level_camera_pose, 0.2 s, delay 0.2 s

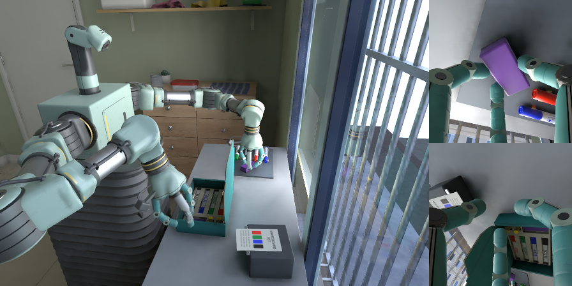R -86 468 536, 34 94 -5, -55 24 80, 39, tips 0 -28 146, 24 14 146, -24 14 146. L 139 592 1001, -1 100 1, -68 -1 74, 32, tips 0 31 147, 15 -14 143, -15 -14 144. Base. Camera 626, -1 44 90, 100 2 0
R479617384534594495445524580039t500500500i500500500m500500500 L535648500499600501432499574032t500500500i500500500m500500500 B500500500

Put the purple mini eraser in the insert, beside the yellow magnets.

R479617384534594495445524580040 L534639500499600501432499574017t500487495i498507498m504508497
